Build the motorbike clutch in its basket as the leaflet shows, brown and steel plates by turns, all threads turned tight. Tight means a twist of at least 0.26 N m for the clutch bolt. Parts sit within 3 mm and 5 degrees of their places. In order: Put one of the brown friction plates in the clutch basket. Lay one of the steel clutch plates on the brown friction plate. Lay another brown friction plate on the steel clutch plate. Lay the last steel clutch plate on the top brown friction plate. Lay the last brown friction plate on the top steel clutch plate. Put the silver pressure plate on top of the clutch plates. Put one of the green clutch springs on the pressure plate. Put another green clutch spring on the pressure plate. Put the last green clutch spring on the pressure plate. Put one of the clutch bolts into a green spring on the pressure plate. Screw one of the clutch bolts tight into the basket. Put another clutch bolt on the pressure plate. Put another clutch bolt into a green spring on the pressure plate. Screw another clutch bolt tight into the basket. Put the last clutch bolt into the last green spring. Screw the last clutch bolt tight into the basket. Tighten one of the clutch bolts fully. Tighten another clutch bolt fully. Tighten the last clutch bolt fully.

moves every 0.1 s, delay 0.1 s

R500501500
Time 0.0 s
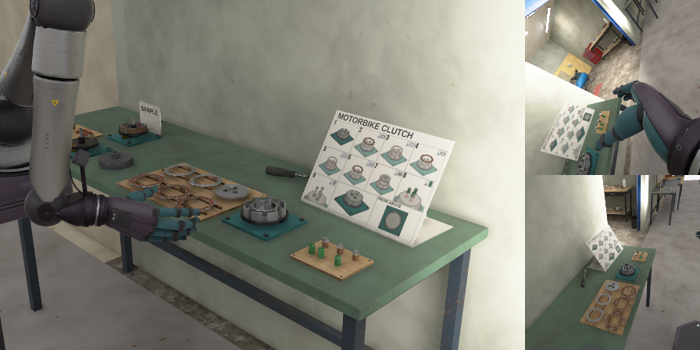C521 R457624541560512579577520439096t515488623i521606624m504606625r487607622l472604602e418529525

hold
R502502498498501500500
R505504494494502501500
R509507490489504501500e499496505
R513509484484505502500e498494506
R517511479480507503500e497492508
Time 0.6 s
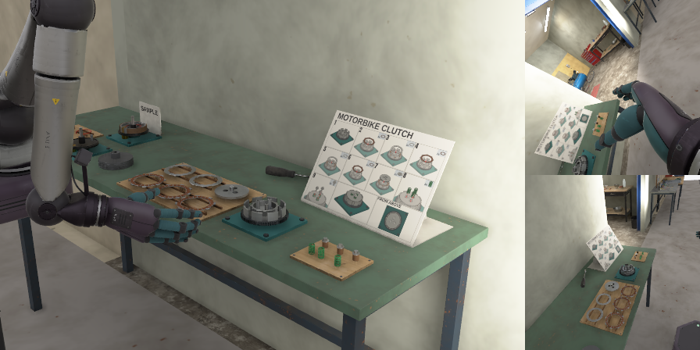C521 R458625540561517577575518437096t515488623i521606624m504606625r487607622l472604602e418529526

R520512473476509505500e496489511
R522512467472511506500e496488513
R522511462470512508500e494486516
R522509459468513510500e494485518
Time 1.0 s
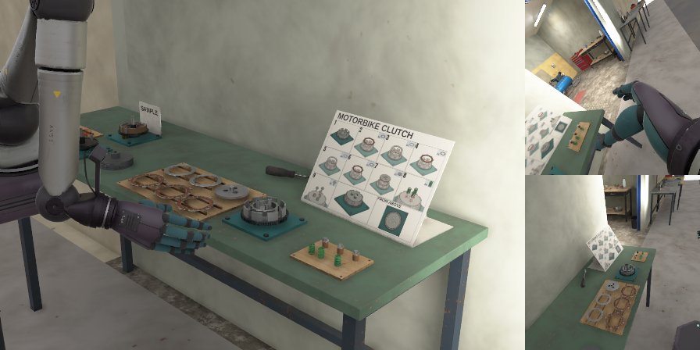C521 R465629531566537565569504428096t515488623i521606624m504606625r487607622l472604602e417526528

R521508457469514513500e492484520
R519505457470514515500e491483521
R515502459472514518500e490483522
R511500464476514520500e488482523
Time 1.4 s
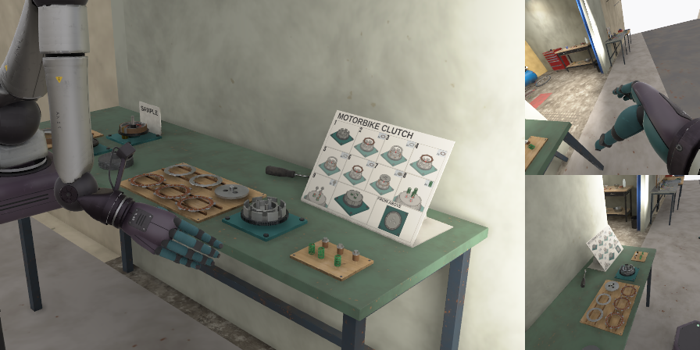C521 R472633516567564537558485420096t515488623i521606624m504606625r487607622l472604602e415521534

R508499473480513522500e487482524
R506498484486511523500e486483525
R505497498492507523500e484483525
R505495512498503522500e483483525
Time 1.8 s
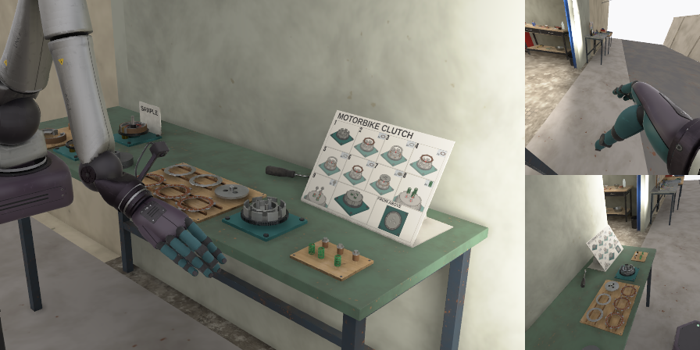C521 R475633505554584510551477417096t515488623i521606624m504606625r487607622l472604602e411516541

R506494528504499521500e481484524
R509491544509494519500e480485524
R512487559514489516500e480486523
R516481571517484512500
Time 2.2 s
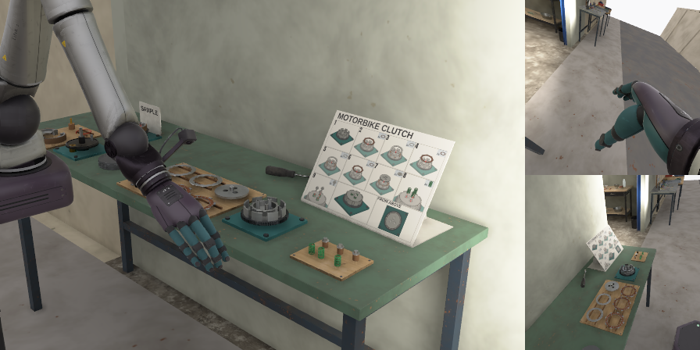C521 R476632511532594510554491416096t515488623i521606624m504606625r487607622l472604602e405510549

R519475581520480507500e479488520
R520467587521476502500e478490518
R520460590522474498500e477491515
R520453591521472493500e478492514
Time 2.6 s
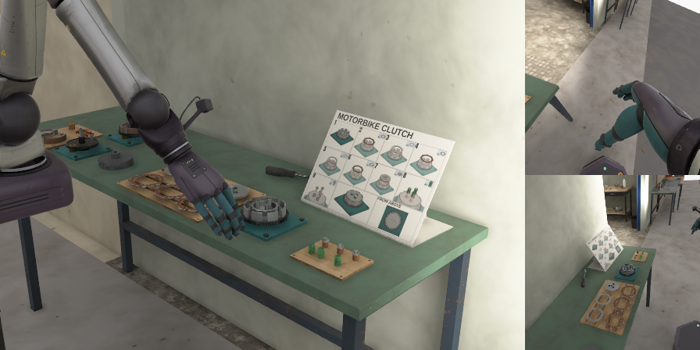C521 R481625537518592534569513429096t515488623i521606624m504606625r487607622l472604602e398506556

R517448588520472490500e480493513
R514445582518473487500e481494512
R510444575517475485500e483495510
R507446566515477485500e485496508
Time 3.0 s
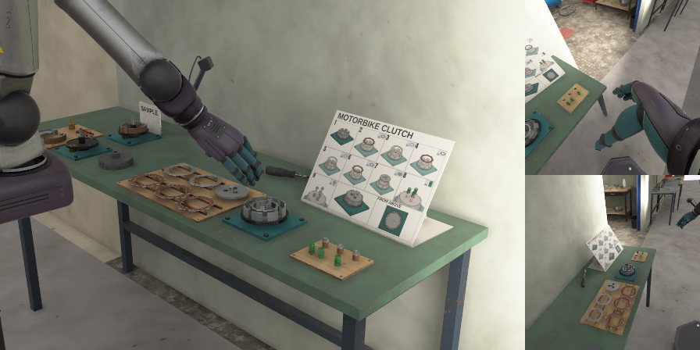C521 R486608567511581558589519457096t515488623i521606624m504606625r487607622l472604602e391504561

R504450556513480485500e487497507
R502457546511484486500
R500465536509487488500
R499473526507491491500
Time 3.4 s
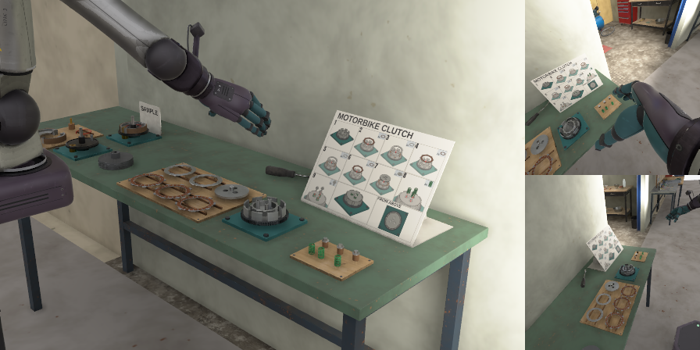C521 R488591587508570571598508482096t515488623i521606624m504606625r487607622l472604602e386503564

R500483516505494494500
hold
R500497503
hold
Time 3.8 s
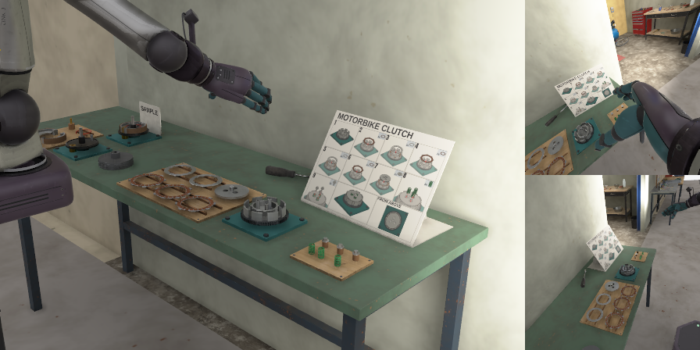C521 R488583594507564576600500491096t515488623i521606624m504606625r487607622l472604602e385502564

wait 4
R499502499
R499503499
hold
hold
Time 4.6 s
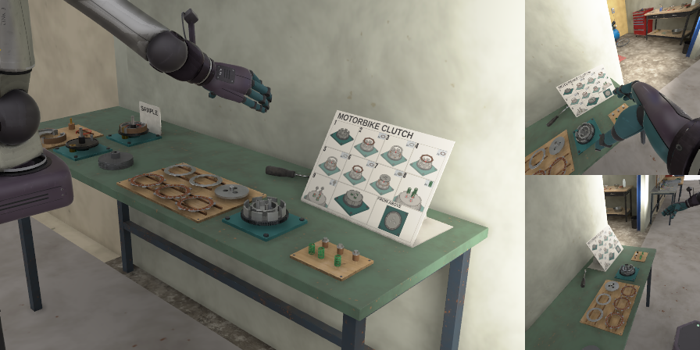C521 R488583594507564577600500491096t515488623i521606624m504606625r487607622l472604602e385502564

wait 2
Rm500499500
Ri498500500m500485500r500492501l500499501
Ri496500500m500453485r500462496l502480507
Ri495500500m501445465r502437471l505448498
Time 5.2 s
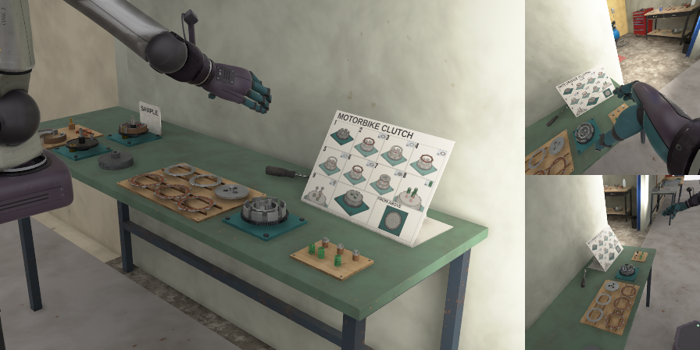C521 R488583594507564577600500491096t515488623i521606624m504603625r488605622l472604602e385502564

Rm502458453r502446450l507437471
Ri498500500m502482464r502473451l505458452
Rr501495472
Rm501498494l500500482
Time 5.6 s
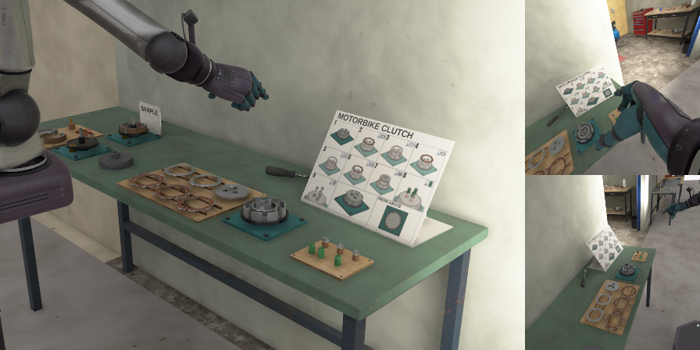C521 R488583594507564577600500491072t515488623i516604624m506545580r490540576l479538579e385502564

hold
Rr500500499l501500498 B504501501
B514505505
B529510511
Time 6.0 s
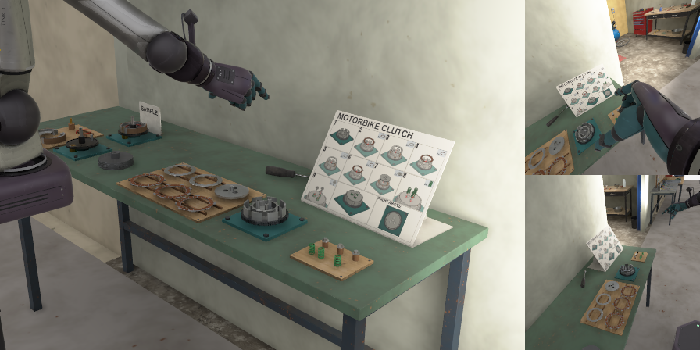C521 R488583594507564577600500491072t515488623i516606624m507543574r490540567l479538561e385502564

B543515517
B552518520
B555520521
B552519520
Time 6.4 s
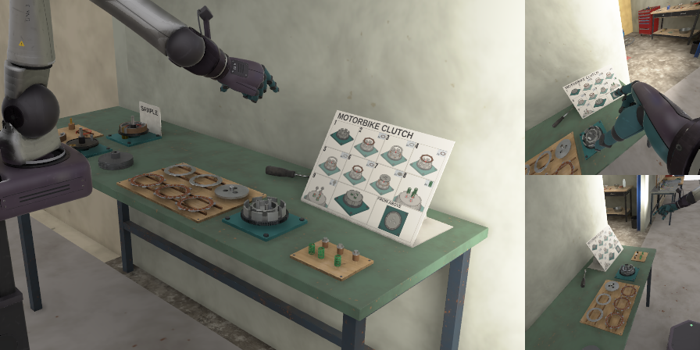C521 R495583614504564577600500495072t515488623i516606624m507543574r490540566l479539560e393502580

B545516518
B532511513
B517506507
hold
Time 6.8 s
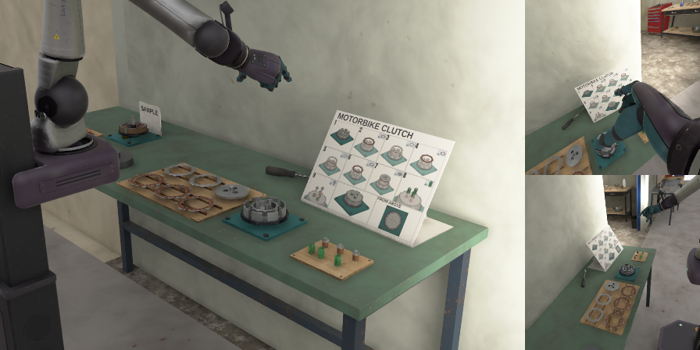C521 R502584639500564577600500500072t515488623i516606624m507543574r490540566l479539560e402502599

hold
hold
hold
hold
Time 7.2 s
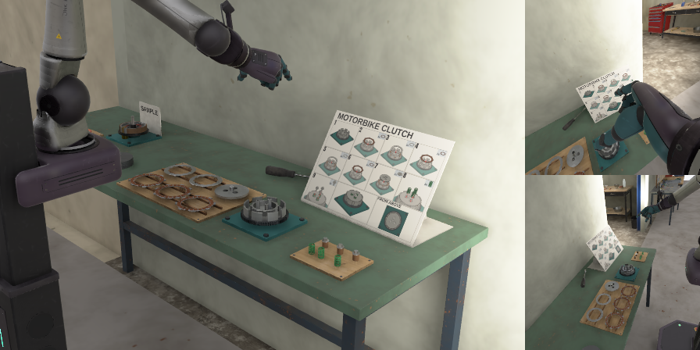C521 R502583640499564577600500501072t515488623i516606624m507543574r490540566l479539560e403502600

hold
hold
hold
R500503500
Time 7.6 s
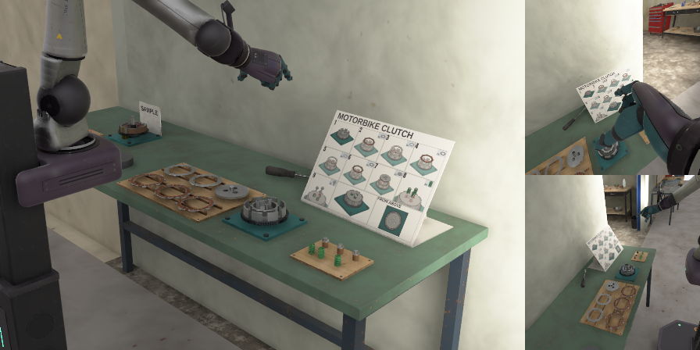C521 R502583640499564577600500501072t515488623i516606624m507543574r490540566l479539560e403502600

R500507500e500506500
R500512500e500511500
R499517500e499517500
R499521500e499521500
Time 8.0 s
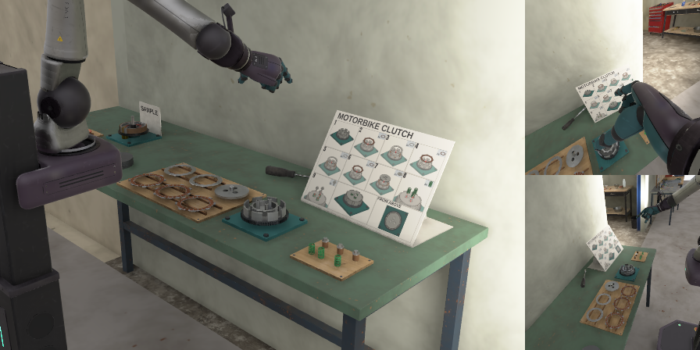C521 R502586640499564577600500501072t515488623i516606624m507543574r490540566l479539560e403504600

R499526499e500525500
R500531499e502527500
R500534499e504528499
R500532500e503528499
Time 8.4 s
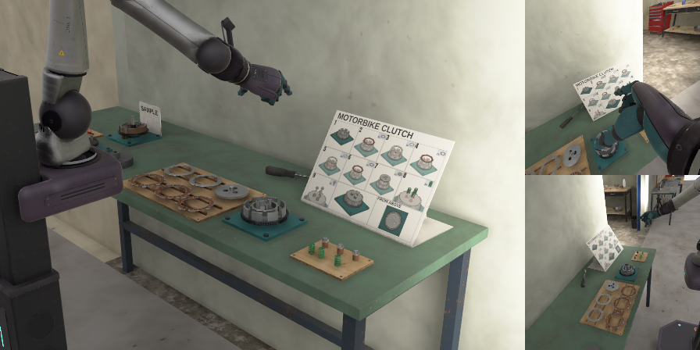C521 R502594640499564577600500501072t515488623i516606624m507543574r490540566l479539560e403511600

R500531500e502528499
R500529500e500528500
R499529500e500528500
R499529500e500528500
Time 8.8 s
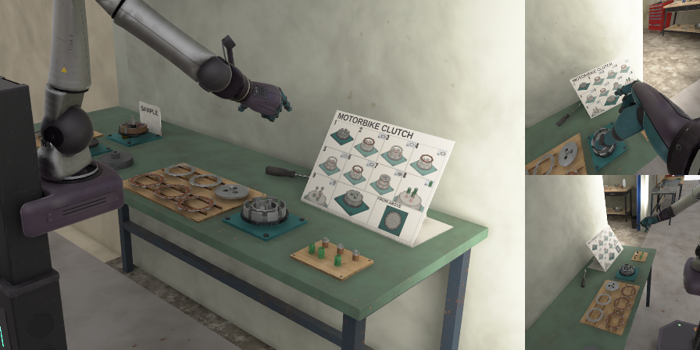C521 R502604640499564577600500501072t515488623i516606624m507543574r490540566l479539560e404520600

R499528500e499527500
R500529500e500527500
R500528499e500527500
R500527499e500527500
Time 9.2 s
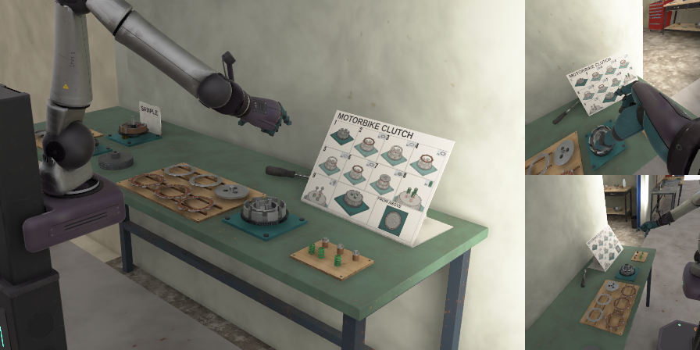C521 R502613640499564577600500501072t515488623i516606624m507543574r490540566l479539560e404529600

R500526500e499527500
R500526500e499527501
R500529500e500528500
R500529500e500528500
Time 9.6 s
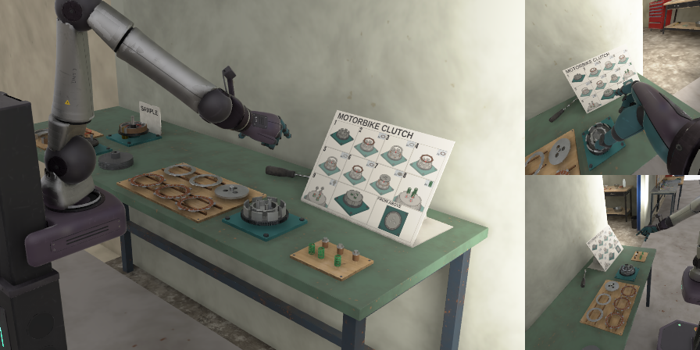C521 R502621640499564577600500501072t515488623i516606624m507543574r490540566l479539560e404538600

R499530500e500528500
R499529500e500528500
R499528500e499528500
R500528500e500528500
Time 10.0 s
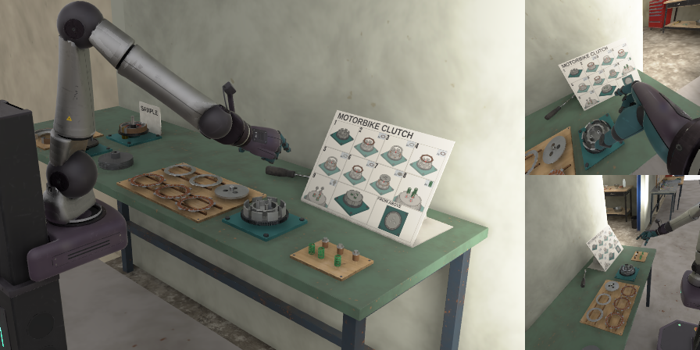C521 R502631640499564577600500501072t515488623i516606624m507543574r490540566l479539560e404547600

R500528499e499528500
R500528499e500528500
R500529499e500528500
R500528500e500528500
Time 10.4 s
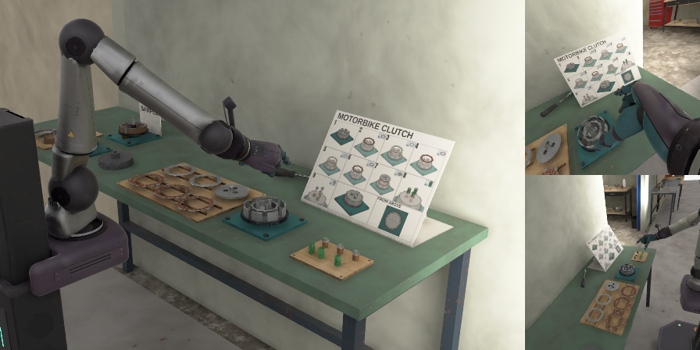C521 R502639640499564577600500501072t515488623i516606624m507543574r490540566l479539560e404556600

R500530500e500528500
R500530500e500528500
R499530500e500528500
R499528500e499528500
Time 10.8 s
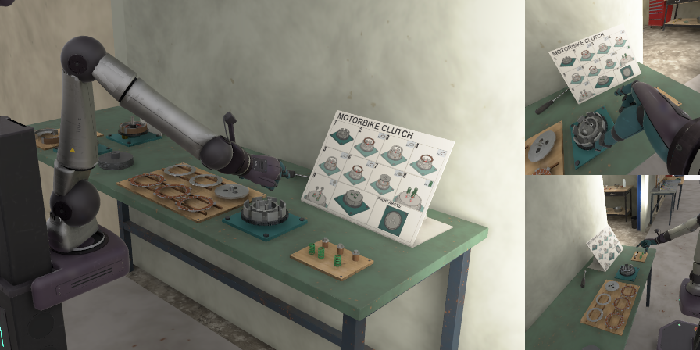C521 R502649640499564577600500501072t515488623i516606624m507543574r490540566l479539560e404565600

R499528500e499528500
R500528500e499528501
R500528499e499528501
R500525500e498528501
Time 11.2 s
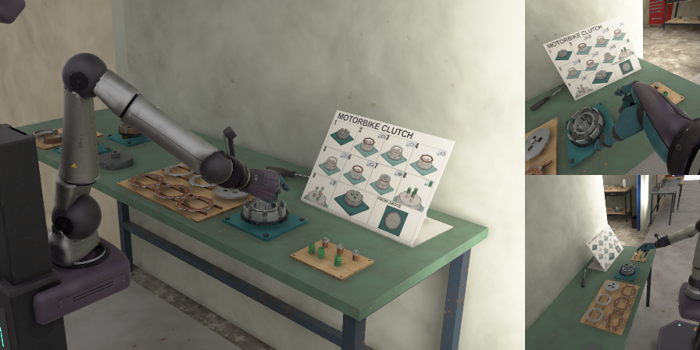C521 R502658640499564577600500501072t515488623i516606624m507543574r490540566l479539560e404574600

R500521500e496525501
R500516500e497519501
R500510500e498512500
hold
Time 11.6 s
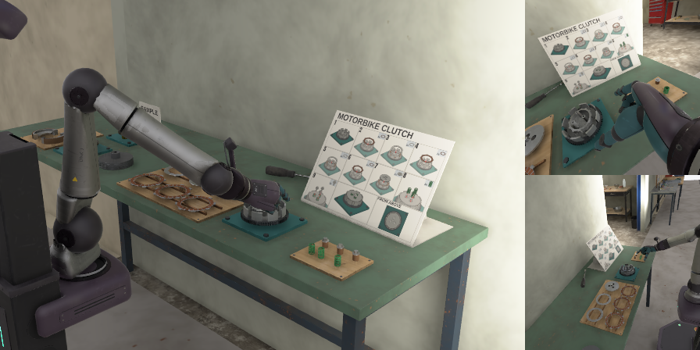C521 R502664640499564577600500501072t515488623i516606624m507543574r490540566l479539560e403583600

hold
hold
R498502501499497498500t500503501i500497501
R497502503499493497500t500512501i500489501
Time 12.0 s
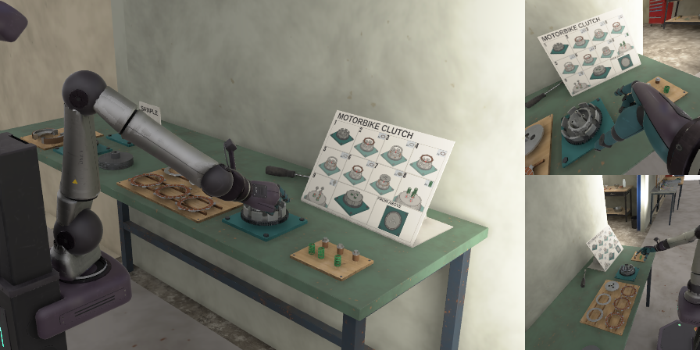C521 R502664640499564577600500501072t515488623i516605624m507543574r490540566l479539560e403584600

R494502508497486494500i500489501
R493501511496481491500t500511500i500487496
R491501514495476489500t500509496i500487489
R490501515495474487500t500511490i500486483
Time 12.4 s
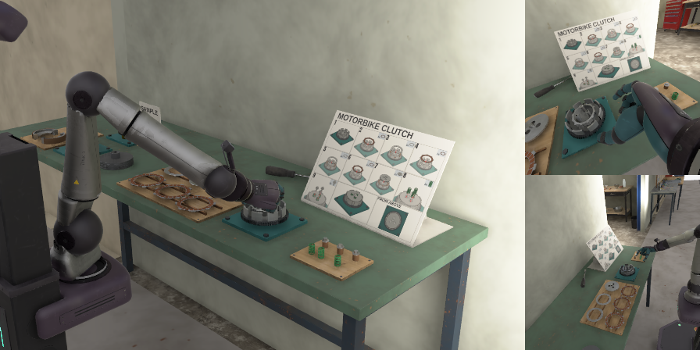C521 R500665643492567574598493516050t515501624i516590623m507543574r490540566l479539560e405584599

R489501516495472487500t501513483i501489486
R488501517495472487500i501490493
R488500517495472487500t500511491i501490498
R488500517495472487500t500510497i500495500
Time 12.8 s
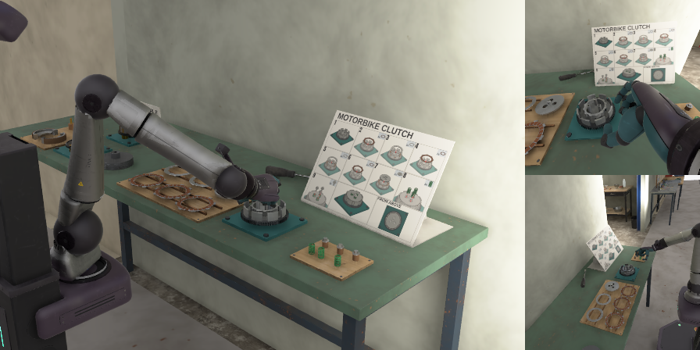C521 R496665648481573566587481546028t517516608i516574608m507543574r490540566l479539560e410585598

R488501517495472487500t501510499i501495500
R488501517495472488500t500502499i500497499m500500499r500500499l500501499
R488501517495472487500t500499500i500498500m499500500
R488500517494473487500t500501500
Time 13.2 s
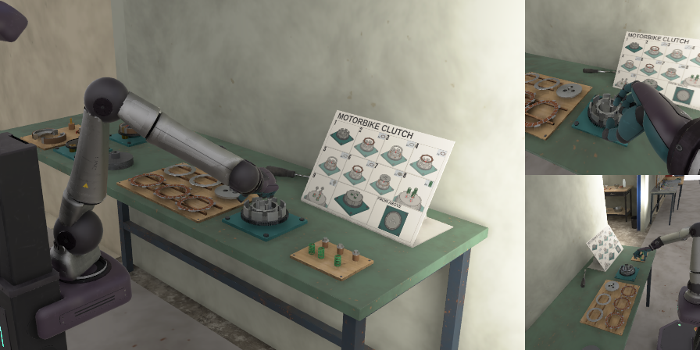C521 R492665653473580554565474571016t517525606i517567607m507543574r490540566l479539559e415587597

R487500517494473487500m500500501
R487500517494473487500t501504498i501494498m500500499
R487500517495472488500t500501500i500499500m500501500r500500501
R487500517495472488500t501504499i501496499m500500499r500501499
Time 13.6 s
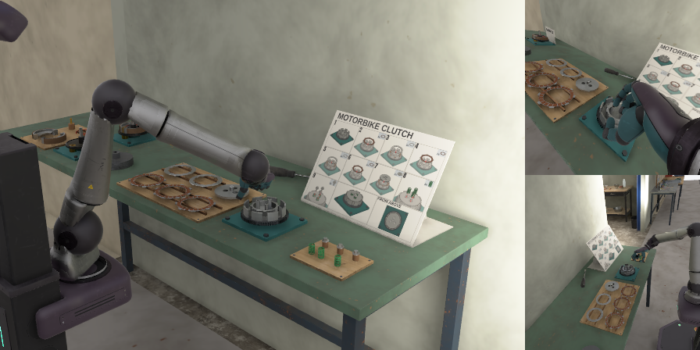C521 R488665658471587540536471589012t517527606i518565607m506543574r490540566l479539559e419588597

R487501517495472488500t500500501i499503501m500500501r500500501
R486500518495472487500
R486501517495472487500r500500501
R486500517495473487500i500501500
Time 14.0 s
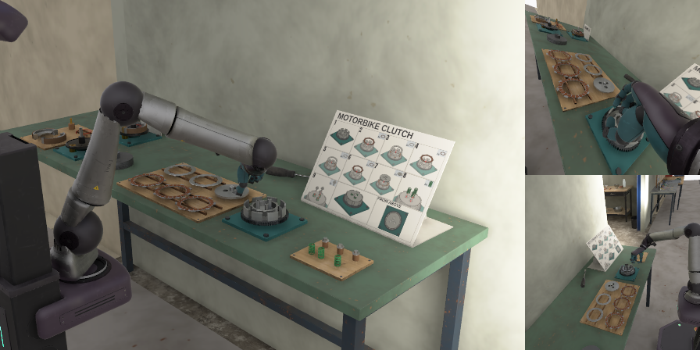C521 R484665663474593526503474597013t517528606i517567607m506543574r490540566l479539559e423590599

R486500517494473487500
R486500517494473487500
R485501517494472487500
R485501517495472487500
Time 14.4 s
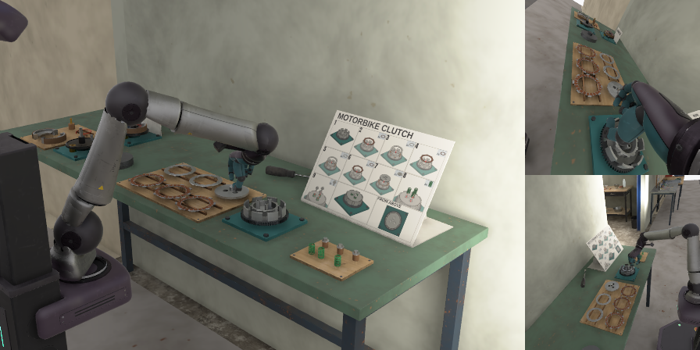C521 R479665668482598513470482594013t517527606i517567607m506543574r490540566l479539559e425591602

R485501517495472487500
R485503517495473488500
R483509518495477489500
R482516520496482492500
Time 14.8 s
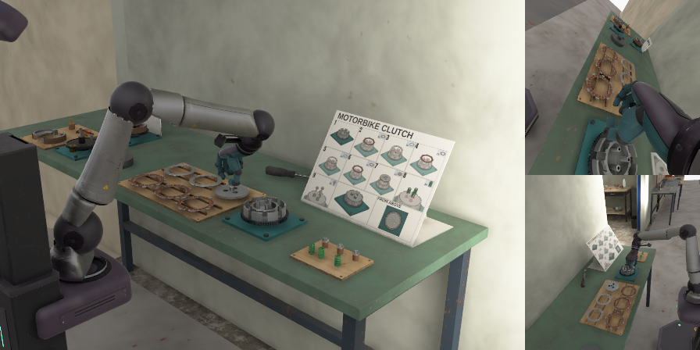C521 R475666673494600503441494580013t517527606i517567607m506543574r490540566l479539559e427591606

R480527524498489494500
R478536526499494497500
R478541526
R479541524
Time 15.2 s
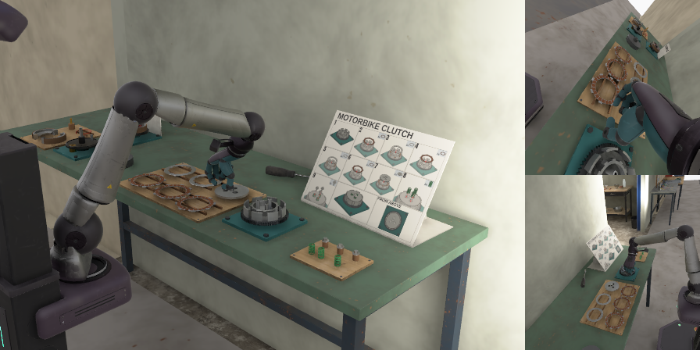C521 R469674681500600500430500572013t517527606i517567607m506543574r490540566l479539559e428592610

R482536520
R486531515
R490523511
R494516507
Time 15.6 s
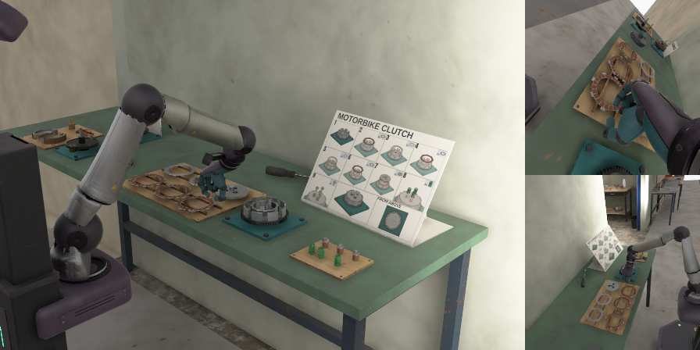C521 R463686687500600500430500572013t517527606i517567607m506543574r490540566l479539559e431594613

R497509504
R498504501
hold
hold
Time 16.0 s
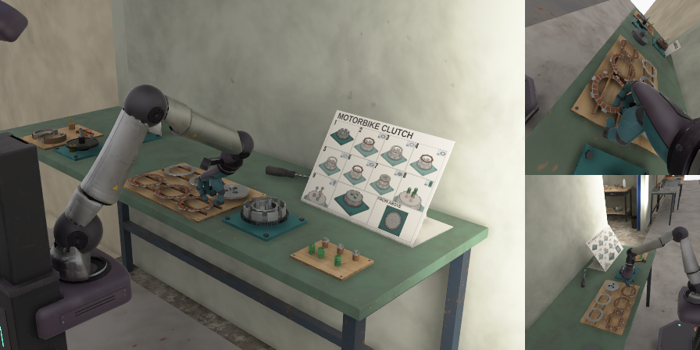C521 R462689689500600500430500572013t517527606i517567607m506543574r490540566l479539559e433595614

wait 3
R497504500
R494508501
R490514501
R489517501
